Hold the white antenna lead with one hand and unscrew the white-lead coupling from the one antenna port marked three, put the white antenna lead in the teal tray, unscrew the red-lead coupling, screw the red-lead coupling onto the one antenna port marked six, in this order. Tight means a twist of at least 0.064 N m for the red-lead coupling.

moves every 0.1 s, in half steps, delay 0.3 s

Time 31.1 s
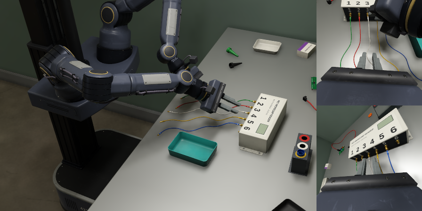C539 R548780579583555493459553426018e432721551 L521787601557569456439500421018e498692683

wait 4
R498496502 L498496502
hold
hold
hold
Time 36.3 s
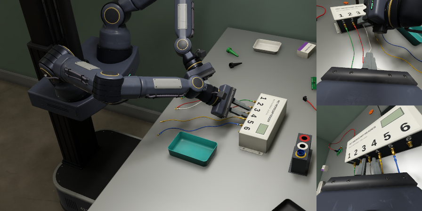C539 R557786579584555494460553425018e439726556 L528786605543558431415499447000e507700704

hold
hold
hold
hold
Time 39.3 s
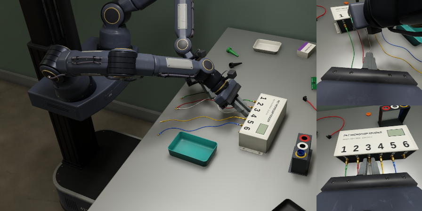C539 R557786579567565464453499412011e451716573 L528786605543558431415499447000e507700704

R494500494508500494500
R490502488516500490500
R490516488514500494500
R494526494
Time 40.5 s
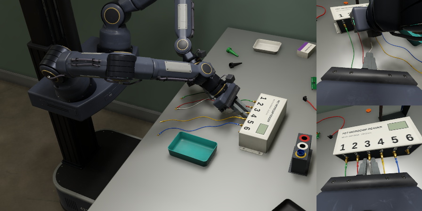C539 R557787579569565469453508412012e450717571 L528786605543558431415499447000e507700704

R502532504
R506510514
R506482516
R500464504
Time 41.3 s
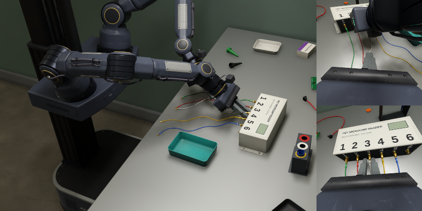C539 R557787579569565469453508412012e450717571 L528786605543558431415499447000e507700704

R502534504
R506512514
R504484514
R498464504
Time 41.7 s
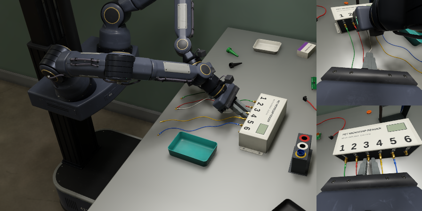C539 R557789579570564470454509412012e449717569 L528786606543558431415499447000e507700704

R494464488
R490478480
R490516484
R494536492
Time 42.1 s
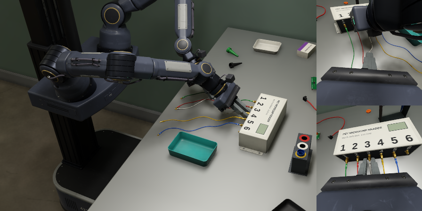C539 R557787579569565468453508412012e450717571 L528786605543558431415499447000e507700704

R500532504
R506512514
R506482514
R500464504
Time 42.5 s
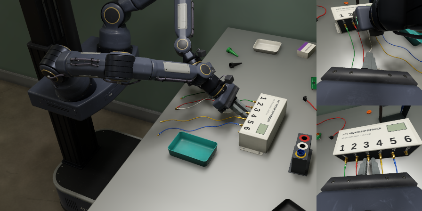C539 R556789579570564470454509412012e449717570 L528786606543558431415499447000e507700704

R494462488
R488482482
R490516484
R496536492
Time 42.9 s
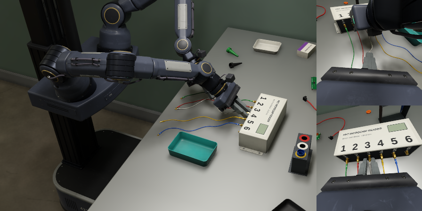C539 R557787579569565469453508412012e450717571 L528786605543558431415499447000e507700704

R502532504
R506512514
R506482514
R500462504
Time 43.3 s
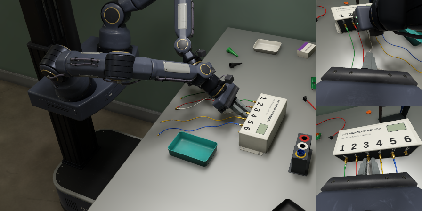C539 R557789579570564470454509412012e449717570 L528786606543558431415499447000e507700704

R494462490
R490482482
R490518484
R494538492
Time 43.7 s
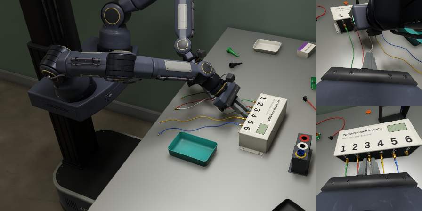C539 R557786579569565469453508412012e450717571 L528786605543558431415499447000e507700704

R500534504
R506512514
R506482514
R500462504
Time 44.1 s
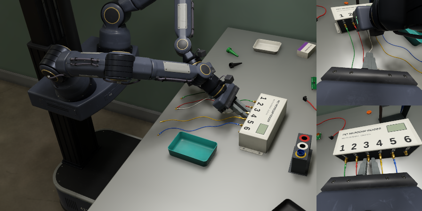C539 R556789579570564470454509412012e449717570 L528786606543558431415499447000e507700704

R494462490
R488484482
R490518484
R496538492
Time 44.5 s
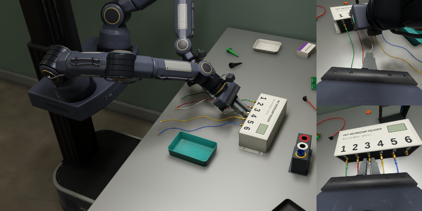C539 R557786579569565469453508412012e450716571 L528786605543558431415499447000e507700704

R502534504
R506512514
R504480514
R500462506
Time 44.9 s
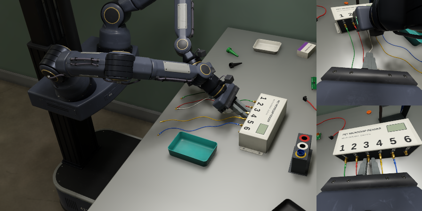C539 R557789579570564470454509412012e449717570 L528786606543558431415499447000e507700704

R494464492
R488484482e486498480
R490516484
R494538492500500498500
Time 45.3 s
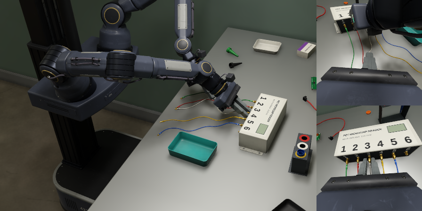C539 R557787579569565468452508412012e450716571 L528786605543558431415499447000e507700704

R502534504
R506512514
R506480514
R500460506
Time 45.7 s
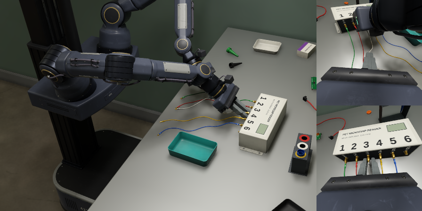C539 R556789579571564470454509412012e449717569 L528786606543558431415499447000e507700704

R494460490
R488484482
R490518484
R494538490
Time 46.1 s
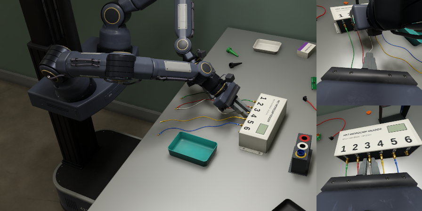C539 R557786579570564469453508412012e450717570 L528786605543558431415499447000e507700704

R498534498
R502514502
R502500504 L498498500
hold
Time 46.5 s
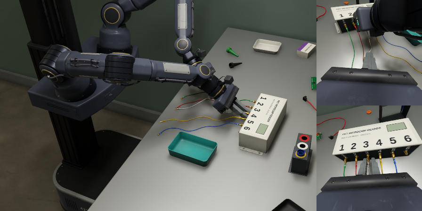C539 R556790578571564470454509412012e449717569 L528786606543558431415499447000e507700704

hold
hold
hold
hold
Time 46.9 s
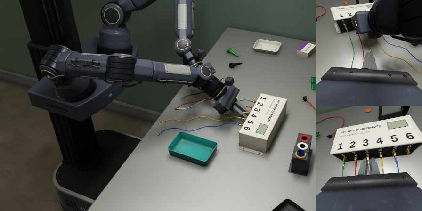C539 R557791579570564469453508412011e450719570 L528786605543558431415499447000e507700704

R498498502
hold
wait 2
R496482500
R496468500
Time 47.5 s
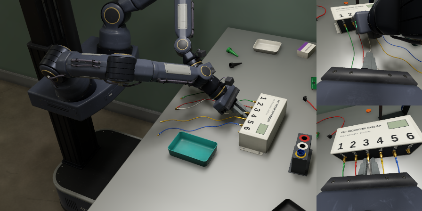C539 R557791579570564469453508412011e450719570 L528786605543558431415499447000e507700704

R496472500
hold
R498498500
R498498500500500500489
R498496500
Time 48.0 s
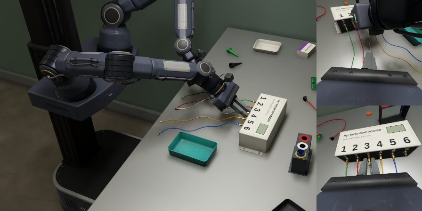C539 R556786579570564469453508412011e449716570 L528786605543558431415499447000e507700704

hold
hold
hold
hold
hold
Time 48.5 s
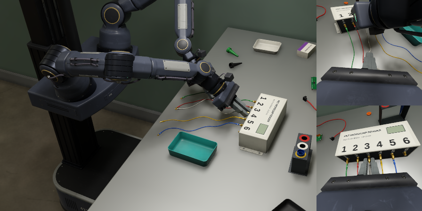C539 R556786579570564469453508412010e449716570 L528786605543558431415499447000e507700704

hold
R496498500486500506500
R494498500474500512500
R492498502478500510500
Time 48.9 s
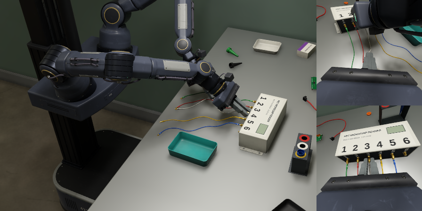C539 R556786579570564469453508412008e449716570 L528786605543558431415499447000e507700704

hold
hold
R494500502
R496500500
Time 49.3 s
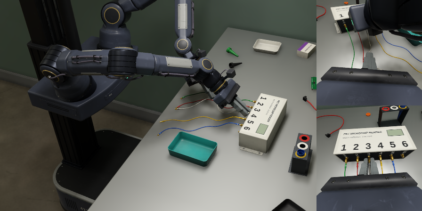C539 R556786579566564461453495412007e452715574 L528786606543558431415499447000e507700704

R498500500500500502510
R498500500500500502504
hold
hold
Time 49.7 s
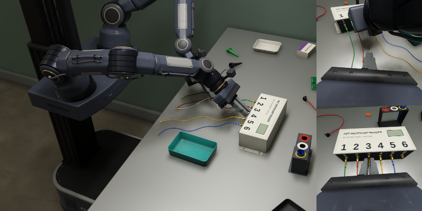C539 R556786579566564461453494412007e452715574 L528786606543558431415499447000e507700704

R498498500502500498500
R502496500514500492500
R504496498526500488500
R504496496520500490500
